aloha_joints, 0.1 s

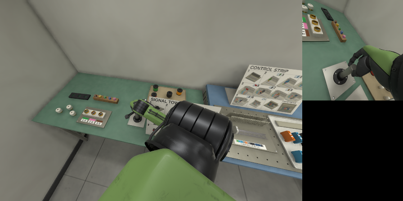R joints -12 21 127 -83 37, 403 -273 122, 0 0 -100, 90 -44 0, 2, tips 2 34 124, 24 58 124, 7 45 70, -10 42 62. Torso joints 767. Base. Head -52 54. Camera 95 -58 753, 36 -46 -81, -79 -61 0
[-0.204, 0.373, 2.209, -1.446, 0.638, 0.02, 0.002, 0.034, 0.124, 0.024, 0.058, 0.124, 0.007, 0.045, 0.070, -0.010, 0.042, 0.062, 0.767, 0.000, 0.000, 0.000, -0.909, 0.942]

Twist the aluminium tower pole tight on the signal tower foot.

[-0.206, 0.377, 2.213, -1.449, 0.644, 0.00, 0.019, 0.049, 0.120, 0.019, 0.046, 0.119, 0.007, 0.045, 0.069, -0.010, 0.042, 0.062, 0.767, 0.000, 0.000, 0.000, -0.906, 0.942]
